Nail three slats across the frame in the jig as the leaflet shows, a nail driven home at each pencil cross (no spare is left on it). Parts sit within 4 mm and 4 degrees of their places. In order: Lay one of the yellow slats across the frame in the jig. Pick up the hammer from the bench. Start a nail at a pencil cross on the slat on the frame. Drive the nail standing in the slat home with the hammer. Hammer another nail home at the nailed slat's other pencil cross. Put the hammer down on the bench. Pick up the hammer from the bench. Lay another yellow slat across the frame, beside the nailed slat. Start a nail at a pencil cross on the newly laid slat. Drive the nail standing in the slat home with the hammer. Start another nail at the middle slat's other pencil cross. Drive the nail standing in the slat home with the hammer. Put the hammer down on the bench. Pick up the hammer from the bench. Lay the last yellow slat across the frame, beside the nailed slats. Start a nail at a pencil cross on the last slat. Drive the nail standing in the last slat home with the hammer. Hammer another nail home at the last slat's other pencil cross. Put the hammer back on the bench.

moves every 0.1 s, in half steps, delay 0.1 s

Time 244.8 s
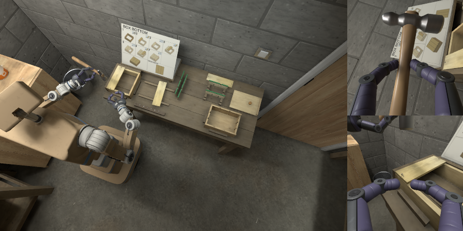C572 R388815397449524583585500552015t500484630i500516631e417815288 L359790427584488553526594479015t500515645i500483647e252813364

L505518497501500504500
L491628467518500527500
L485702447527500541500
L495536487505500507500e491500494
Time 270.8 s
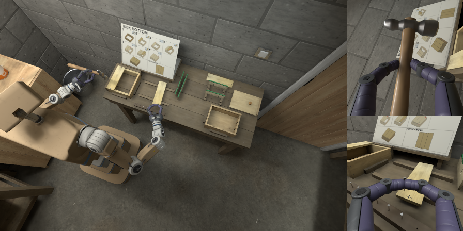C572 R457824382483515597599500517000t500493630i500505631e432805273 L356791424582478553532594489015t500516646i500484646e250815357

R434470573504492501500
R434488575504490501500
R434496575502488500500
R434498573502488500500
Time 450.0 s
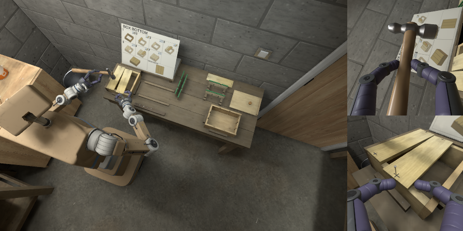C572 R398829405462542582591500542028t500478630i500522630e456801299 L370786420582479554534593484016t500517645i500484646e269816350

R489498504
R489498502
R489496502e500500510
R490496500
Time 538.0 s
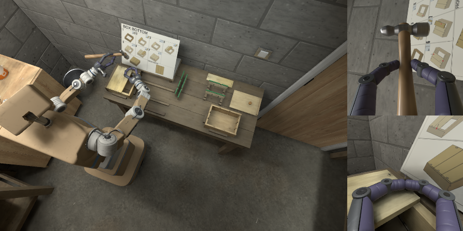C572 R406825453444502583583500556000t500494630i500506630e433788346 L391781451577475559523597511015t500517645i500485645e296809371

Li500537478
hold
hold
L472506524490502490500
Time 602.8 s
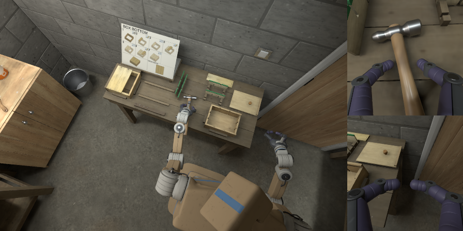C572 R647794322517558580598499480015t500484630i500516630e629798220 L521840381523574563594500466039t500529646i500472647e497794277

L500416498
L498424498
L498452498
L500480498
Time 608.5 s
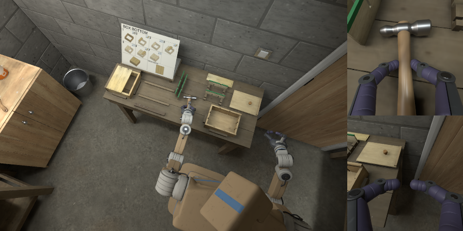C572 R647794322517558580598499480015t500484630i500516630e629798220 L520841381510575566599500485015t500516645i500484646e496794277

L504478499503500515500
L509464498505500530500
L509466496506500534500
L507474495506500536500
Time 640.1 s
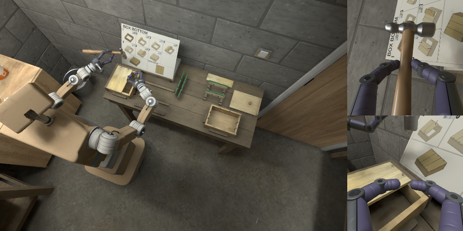C572 R418815436450524583585500552015t500484630i500516630e434805328 L385792460578489562517598495015t500517646i500485646e290807378

L501536486502500509500
L486330536495500458500
L483326539495502458500
L492450508499502487500
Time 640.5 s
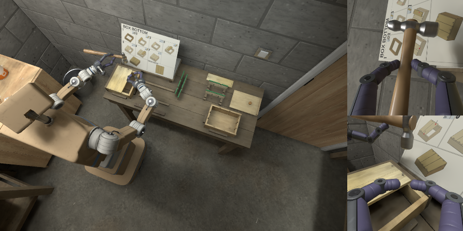C572 R418815436450524583585500552015t500484630i500516630e434805328 L385788460578487561520598494015t500518646i500486646e290807378

L509616469503500530500
L516698446507500551500
L501538486502500509500
L485336538497500460500e508480537
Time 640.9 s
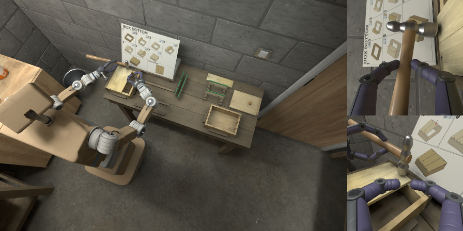C572 R418815436450524583585500552015t500484630i500516630e434805328 L387813454579502561500600496015t500518646i500486646e289810374

L483330539497500460500t500471485i500535478e509478541
L492450508499500487500
L509616469502500527500
L516698446505500548500
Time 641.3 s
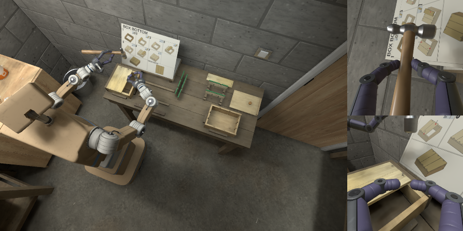C572 R418815436450524583585500552015t500484630i500516630e434805328 L386798458579494561512599495015t500517646i500486646e289809377

L502546484502500511500
L485332538497500458500i500538477
L485330540497500460500
L494452507498500489500
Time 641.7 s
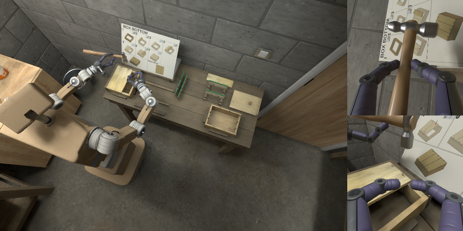C572 R418815436450524583585500552015t500484630i500516630e434805328 L385788460578488561520598495015t500517645i500485646e290808378

L507616469502500527500
L516700448505500548500
L501536488502500509500
L485332538497500460500e506478538
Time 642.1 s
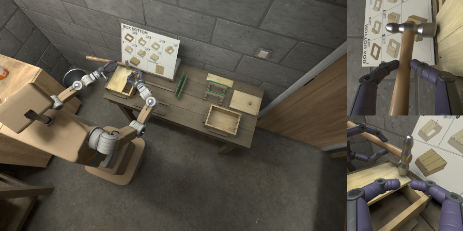C572 R418815436450524583585500552015t500484630i500516630e434805328 L387814454579502561500600496015t500517645i500486646e289810374

L483328539497500460500e507476541
L491432512498500483500
hold
hold
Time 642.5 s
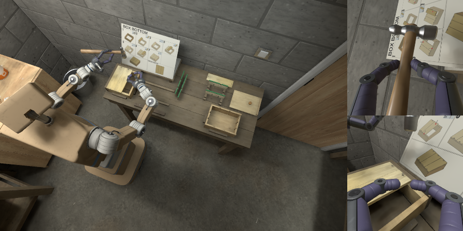C572 R418815436450524583585500552015t500484630i500516630e434805328 L385788461578487562521598494015t500517645i500485647e290807379

hold
hold
L494496488510500494500
L492498482516500491500
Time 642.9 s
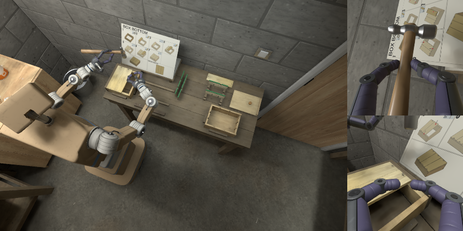C572 R418815436450524583585500552015t500484630i500516630e434805328 L385787461578486562521598495015t500517645i500485646e290807379

L495500485512500494500
L500518490504500501500
L513626468501500531500
L522700450499500549500
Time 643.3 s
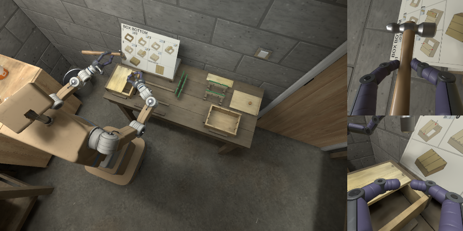C572 R418815436450524583585500552015t500484630i500516630e434805328 L385792458578482560521598502015t500517645i500485646e289809376

L504544484500500510500
L481330537501500459500t500474487i500539475
L479328538501500459500
L492452506499500487500
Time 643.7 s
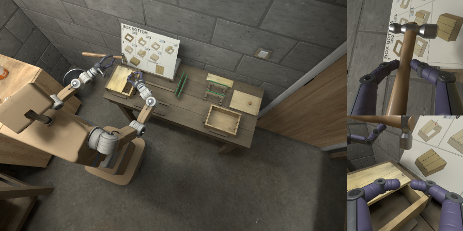C572 R418815436450524583585500552015t500484630i500516630e434805328 L385790458577481560522598503015t500516645i500484647e289810375

L511616470500500529500
L522698450501500549500
L503542486500500510500t500472486i500536478
L481332537501500459500
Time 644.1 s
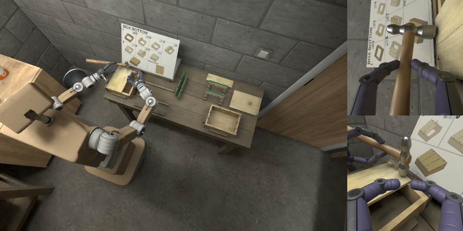C572 R418815436450524583585500552015t500484630i500516630e434805328 L387814452580496560503600502015t500518646i500486645e289811372

L479328538501500459500
L492450506501500488500
L511618470500500529500
L520698449499500549500
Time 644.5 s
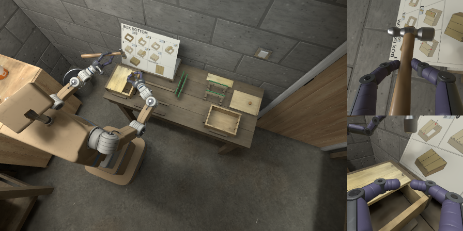C572 R418815436450524583585500552015t500484630i500516630e434805328 L385793457578483561519598502015t500517646i500485646e290809375

L501536488500500508500e496500501
L482336535501500459500i500538476
L481326539502500457500t500471485i500536478
L492444508501500486500i500538476
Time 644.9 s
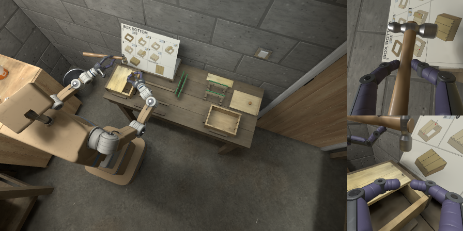C572 R418815436450524583585500552015t500484630i500516630e434805328 L385791458577482561521598502015t500517646i500485646e289810375

L511616468500500529500
L522698450499500549500
L501538488500500508500
L481332537501500459500
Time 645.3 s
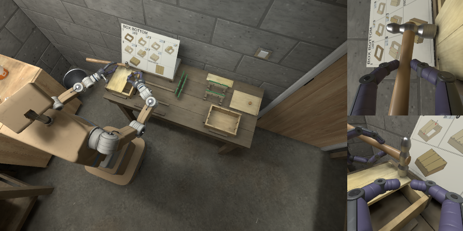C572 R418815436450524583585500552015t500484630i500516630e434805328 L387814452579497561503600501015t500517646i500486646e289811372

L479328538501500459500
L489428512
hold
hold
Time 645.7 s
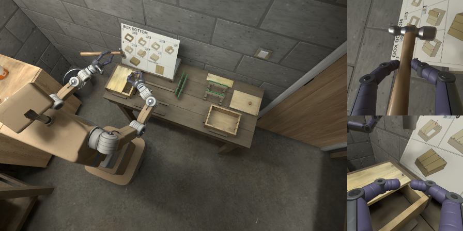C572 R418815436450524583585500552015t500484630i500516630e434805328 L384788458577480561524597502015t500517645i500485646e290809376

hold
hold
L496498501497500497500
L495498503495502497500
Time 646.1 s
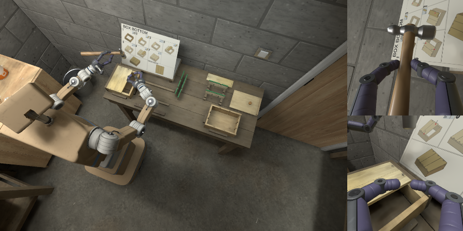C572 R418815436450524583585500552015t500484630i500516630e434805328 L384788458577480561524597502015t500517645i500485646e290809376

hold
L499516494499500504500
L511624468501500531500
L520698449501500549500
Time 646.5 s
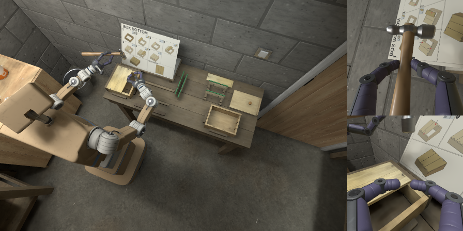C572 R418815436450524583585500552015t500484630i500516630e434805328 L384793458578484561521598500015t500517645i500485646e289809376

L503540486500500510500
L484336535499500461500
L481330539499500459500
L491444510501500486500e500492516
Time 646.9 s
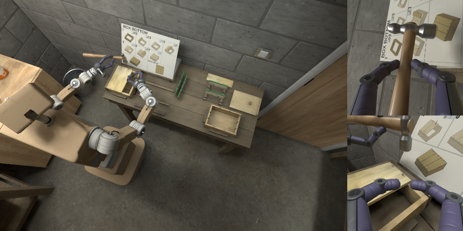C572 R418815436450524583585500552015t500484630i500516630e434805328 L384791458577483561522598499015t500517645i500485646e289810374

L511618468502500529500
L518698447501500549500
L501536486500500508500
L483334537499500459500
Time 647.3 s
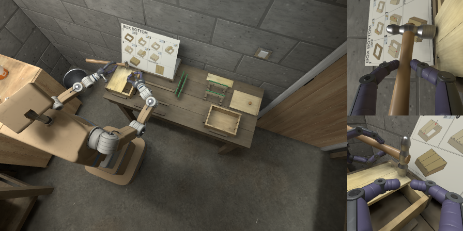C572 R418815436450524583585500552015t500484630i500516630e434805328 L386814453579498561503600499015t500517646i500486646e288811372

L481330539499500459500
L492454506501500488500
L511618470502500529500
L520696449501500549500
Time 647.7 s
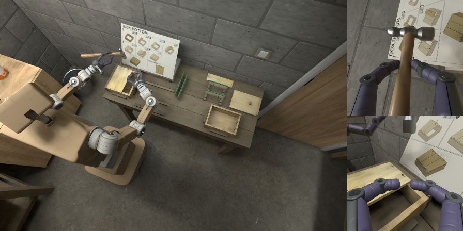C572 R418815436450524583585500552015t500484630i500516630e434805328 L384794458578484561520598500015t500517645i500485646e289809376

L501536488500500508500
L481334537499500459500
L481328539499500459500
L494452507501500488500
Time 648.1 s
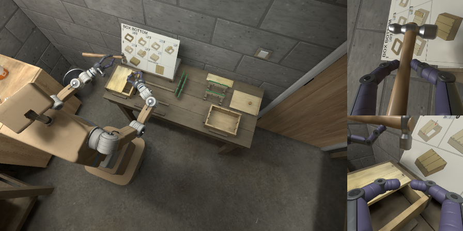C572 R418815436450524583585500552015t500484630i500516630e434805328 L384791458577483561522598500015t500516645i500484646e289810374

L511616468502500529500
L520696449501500549500
L501538488500500508500e496500501
L482336535499500459500
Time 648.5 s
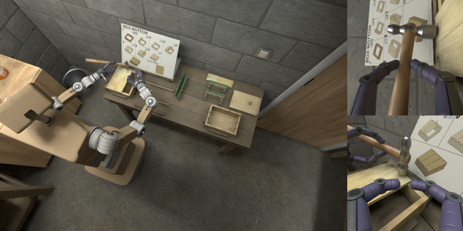C572 R418815436450524583585500552015t500484630i500516630e434805328 L386810454579495561507600499015t500518646i500486646e289811372

L481330537499500459500
L491432512
L496488499501500496500
hold
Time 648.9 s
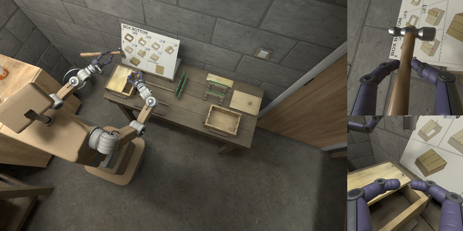C572 R418815436450524583585500552015t500484630i500516630e434805328 L384789459577482561524597499015t500517645i500485646e290809376

L498496498
hold
L498494498
L497494493504500499500
